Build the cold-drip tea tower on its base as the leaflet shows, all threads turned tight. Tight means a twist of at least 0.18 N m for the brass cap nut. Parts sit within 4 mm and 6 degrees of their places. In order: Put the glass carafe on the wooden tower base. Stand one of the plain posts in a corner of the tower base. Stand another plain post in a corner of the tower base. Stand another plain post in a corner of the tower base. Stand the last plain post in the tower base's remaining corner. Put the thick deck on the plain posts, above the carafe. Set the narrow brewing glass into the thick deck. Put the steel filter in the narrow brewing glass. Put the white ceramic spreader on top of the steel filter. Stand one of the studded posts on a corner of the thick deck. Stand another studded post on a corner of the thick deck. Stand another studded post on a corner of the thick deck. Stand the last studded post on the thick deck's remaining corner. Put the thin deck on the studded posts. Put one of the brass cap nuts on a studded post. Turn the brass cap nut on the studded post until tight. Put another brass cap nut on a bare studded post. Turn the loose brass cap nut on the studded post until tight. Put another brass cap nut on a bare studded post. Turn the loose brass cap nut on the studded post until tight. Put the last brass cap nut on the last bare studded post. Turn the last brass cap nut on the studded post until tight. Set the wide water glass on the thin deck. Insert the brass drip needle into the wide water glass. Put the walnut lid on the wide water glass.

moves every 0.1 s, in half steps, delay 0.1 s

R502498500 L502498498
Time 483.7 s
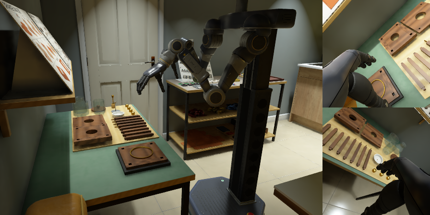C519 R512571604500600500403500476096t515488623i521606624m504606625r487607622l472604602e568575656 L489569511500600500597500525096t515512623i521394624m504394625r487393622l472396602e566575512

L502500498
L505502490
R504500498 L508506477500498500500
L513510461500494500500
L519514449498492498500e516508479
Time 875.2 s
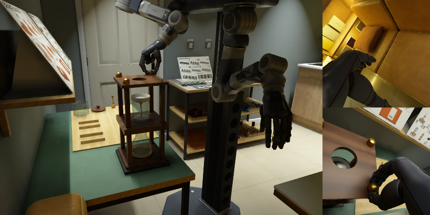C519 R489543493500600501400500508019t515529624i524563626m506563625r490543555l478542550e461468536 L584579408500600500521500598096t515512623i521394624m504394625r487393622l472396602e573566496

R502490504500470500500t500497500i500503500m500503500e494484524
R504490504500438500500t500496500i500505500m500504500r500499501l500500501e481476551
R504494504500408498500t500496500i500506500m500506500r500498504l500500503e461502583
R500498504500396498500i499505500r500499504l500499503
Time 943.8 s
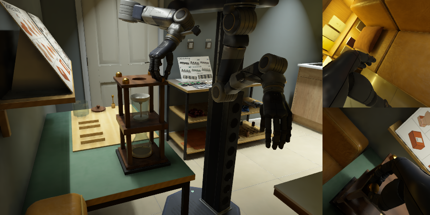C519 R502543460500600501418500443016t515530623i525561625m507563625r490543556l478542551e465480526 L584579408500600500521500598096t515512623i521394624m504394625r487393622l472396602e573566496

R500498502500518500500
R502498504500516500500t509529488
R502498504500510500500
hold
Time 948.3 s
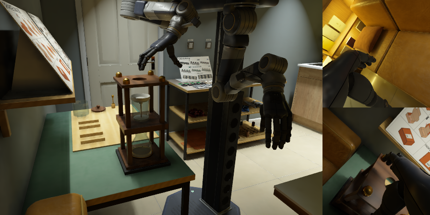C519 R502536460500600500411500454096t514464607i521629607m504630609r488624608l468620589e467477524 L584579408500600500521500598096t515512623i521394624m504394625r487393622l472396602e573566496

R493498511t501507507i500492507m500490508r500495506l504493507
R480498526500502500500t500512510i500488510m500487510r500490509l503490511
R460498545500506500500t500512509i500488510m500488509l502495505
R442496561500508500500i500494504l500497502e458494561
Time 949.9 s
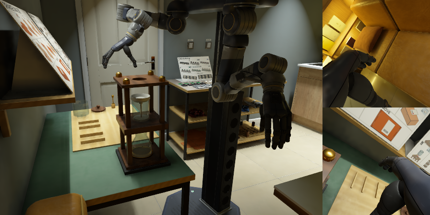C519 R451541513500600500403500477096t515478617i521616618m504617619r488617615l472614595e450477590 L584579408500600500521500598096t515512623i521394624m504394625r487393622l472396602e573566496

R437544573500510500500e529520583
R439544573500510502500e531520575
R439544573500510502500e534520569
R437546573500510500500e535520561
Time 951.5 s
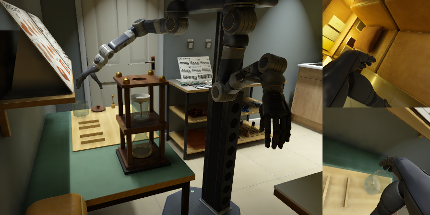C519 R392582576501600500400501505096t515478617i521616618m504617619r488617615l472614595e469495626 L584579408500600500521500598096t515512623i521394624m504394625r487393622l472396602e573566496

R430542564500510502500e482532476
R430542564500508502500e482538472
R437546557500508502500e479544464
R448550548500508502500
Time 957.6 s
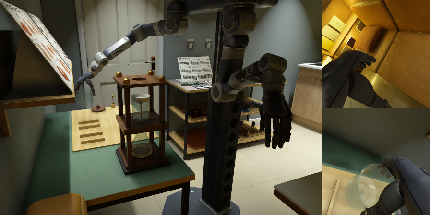C519 R385591582499600500400499491096t515491623i522608623m504602626r488599621l472600605e467503623 L584579408500600500520500598096t515512623i521394624m504394625r487393622l472396602e573566496

R568436438500468498500e514446519
R566434438500468500500e513450513
R568436436498468500500e511450509
R566434434498468500500i499484504m501487500e510448505
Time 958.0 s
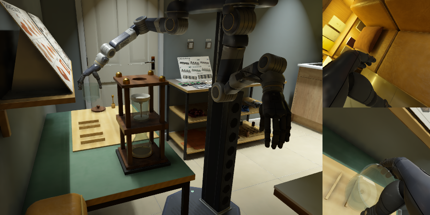C519 R399578569500600500405500468096t515491623i521610622m504602625r488599621l472600605e471492629 L584579408500600500521500598096t515512623i521394624m504394625r487393622l472396602e573566496

R564434433500468500500e504446496
R562434431500468500500t498513501e503448494
R560434431500468500500e501450490
R558434431498466500500e499458488
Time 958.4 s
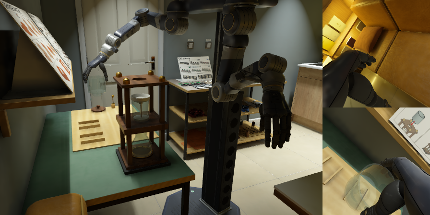C519 R413564555499600500416500446096t516492623i521608622m504602625r488599621l472600605e473480629 L584579408500600500521500598096t515512623i521394624m504394625r487393622l472396602e573566496

R556434431498466498500e500484496
R556432431500468498500e496498496
R556434431500468500500t497510501i499486504m500485500e489512491
R554434431498468500500
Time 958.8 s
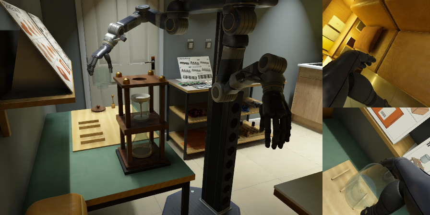C519 R425550539500600501432500427096t516493624i521609622m504603625r488599621l472600605e473475627 L584579408500600500521500598096t515512623i521394624m504394625r487393622l472396602e573566496

R555436429498468500500i499484505e478510482
R555434429500466500500e470512473
R554434431500466500500e465520467
R552434432500468500500e461520460
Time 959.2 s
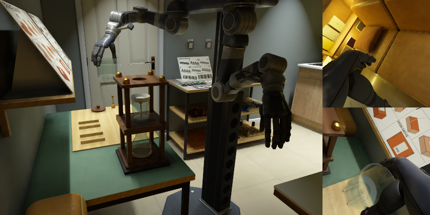C519 R436536524500600500452500412096t515493624i521610622m504603625r488599621l472600605e468477623 L584579408500600500521500598096t515512623i521394624m504394625r487393622l472396602e573566496

R554436431498468500500t496510501m501486501e458518450
R555438429498468500500e455518440
R557442429500468500500e456508432
R561450427500466500500e457512422
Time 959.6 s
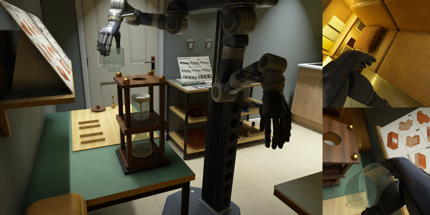C519 R448523508500600500476500403096t514492623i522610622m504603625r488599621l472600605e459481613 L584579408500600500521500598096t515512623i521394624m504394625r487393622l472396602e573566496

R565456423500464500500e459510414
R567466424500464500500t499510501i499482504e468498413
R567472424498464500500e476492412
R567482426498462500500i499484504e482494408
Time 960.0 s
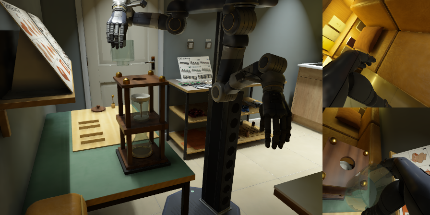C519 R461514491499600500503500400096t514492623i522608622m505603625r488599621l472600605e450481594 L584579408500600500521500598096t515512623i521394624m504394625r487393622l472396602e573566496

R569488426500464500500
R564496431500466500500
R558504439498470500500t498509501i499484504m500485500
R538516461498480500500e500510450
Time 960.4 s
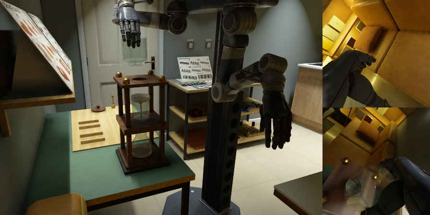C519 R475513475500600500530500405096t515492623i522608622m505603625r488599621l472600605e447481574 L584579408500600500521500598096t515512623i521394624m504394625r487393622l472396602e573566496

R520524484498490500500
R508516499
hold
hold
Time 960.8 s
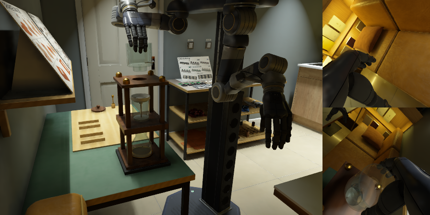C519 R479517470500600499537500407096t514492623i522607622m504602625r488599621l472600605e447483567 L584579408500600500521500598096t515512623i521394624m504394625r487393622l472396602e573566496

hold
R502498500t499510501
hold
R502498504
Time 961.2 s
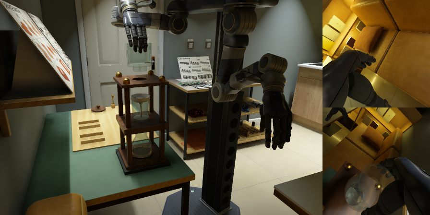C519 R479517470500600499537499407096t515492623i522607622m504602625r488599621l472600605e447483567 L584579408500600500521500598096t515512623i521394624m504394625r487393622l472396602e573566496

R501498506i498484505
hold
hold
R502498502
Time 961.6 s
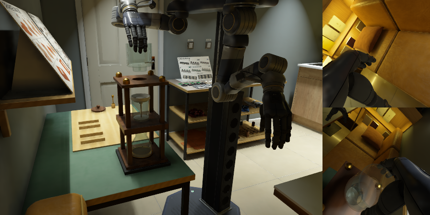C519 R479517471500600499537499407096t515492623i521610622m504602625r488599621l472600605e447484567 L584579408500600500521500598096t515512623i521394624m504394625r487393622l472396602e573566496

hold
R502504502
R502514504
R502520504
R500522504500500502500
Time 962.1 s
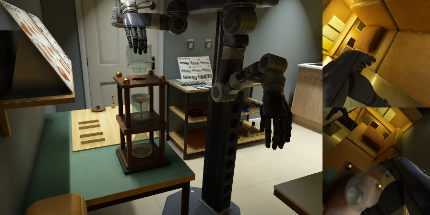C519 R479519471500600499537499407096t515492623i521610622m504602625r488599621l472600605e447485567 L584579408500600500521500598096t515512623i521394624m504394625r487393622l472396602e573566496

R502522504
R502522504
R502520502
R502516502i499480505m501486501
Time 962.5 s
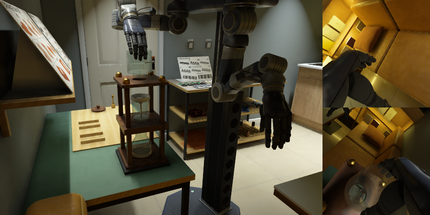C519 R479524471499600499537500407096t515492623i521610622m504602625r488599621l472600605e447488568 L584579408500600500521500598096t515512623i521394624m504394625r487393622l472396602e573566496

R502514502e500502502
R502514502
R502514502
R502512502
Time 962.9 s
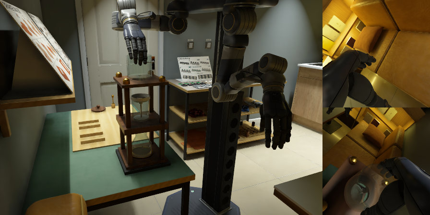C519 R479528471499600499537500407096t515492623i521608622m504602626r488599621l472600605e447489568 L584579408500600500521500598096t515512623i521394624m504394625r487393622l472396602e573566496

R502508502
hold
hold
R502504502t499505501i499491503m500493501
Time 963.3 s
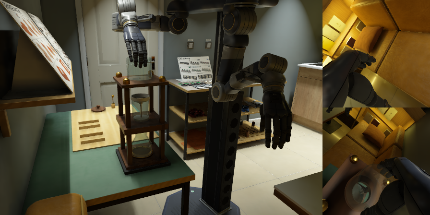C519 R479530471499600499537499407096t515492623i522608622m504602626r488599621l472600605e447490569 L584579408500600500521500598096t515512623i521394624m504394625r487393622l472396602e573566496

Rt500499500i500499500m500499500
Rt500499500i500501499m500501500r500502500l500502499
Rt500499500i500502499m500502500r500503500l500503498
R502502502t500498500i500503498m500503499r500505500l500505497
Rt500494498i500507495m500508496r500512497l500509494
Rt500489494i499511492m500510495r500513495l500511493
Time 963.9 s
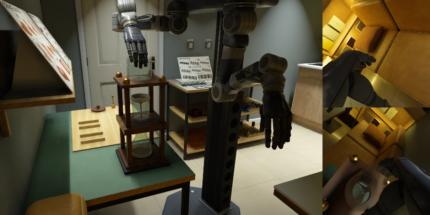C519 R479531471499600500537500407096t515485622i522613620m504606625r488604621l472604602e447490569 L584579408500600500521500598096t515512623i521394624m504394625r487393622l472396602e573566496

Rt500490494i499507496m500507497r500509496l500507495
Rt500493495i500500501l500502499
Rt500499498i500495504
Rt502503501i500493504
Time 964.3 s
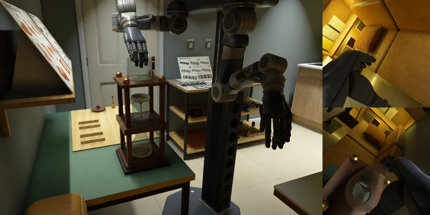C519 R479531471499600499537500407096t515475617i521621615m504614621r488615617l472612596e447491569 L584579408500600500521500598096t515512623i521394624m504394625r487393622l472396602e573566496

Rt502505503i500495503
hold
hold
R502492502t498501500
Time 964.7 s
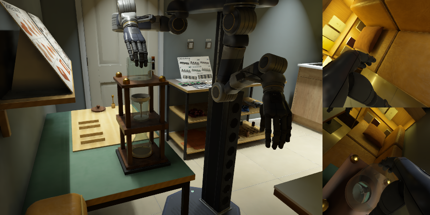C519 R479531471499600499537500407096t517479618i521614620m504614621r488615617l472612597e447491569 L584579408500600500521500598096t515512623i521394624m504394625r487393622l472396602e573566496

R502478502t498501500
R502464502
R502456502
R502458502e503472494
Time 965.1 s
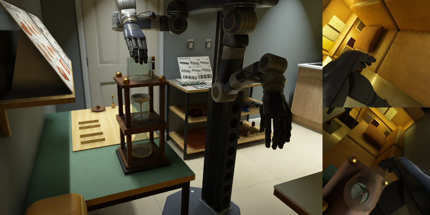C519 R479527471499600499537500407096t516480618i521614620m504614621r488615617l472612597e447489568 L584579408500600500521500598096t515512623i521394624m504394625r487393622l472396602e573566496

R502466502
R502478502
hold
hold
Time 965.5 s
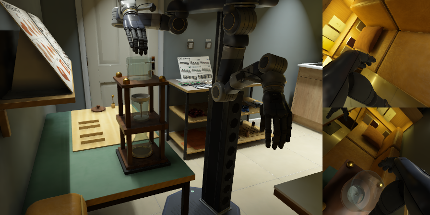C519 R479519471499600499537500407096t515480619i521614620m504614621r488615617l472612597e447484568 L584579408500600500521500598096t515512623i521394624m504394625r487393622l472396602e573566496

hold
hold
R502498502
hold
hold
R500500504
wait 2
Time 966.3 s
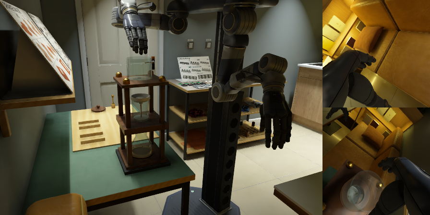C519 R479519471499600499537500407096t515480619i521614620m504614621r488615617l472612597e447484568 L584579408500600500521500598096t515512623i521394624m504394625r487393622l472396602e573566496

hold
Rt500501501i500499501r500498501
Rt500503502i501497502m501498501r499481503l501492505
Rt500506504i502494504m501495503r500442491l502465510
Rt500508504i502493504m502493504r502433464l506434491
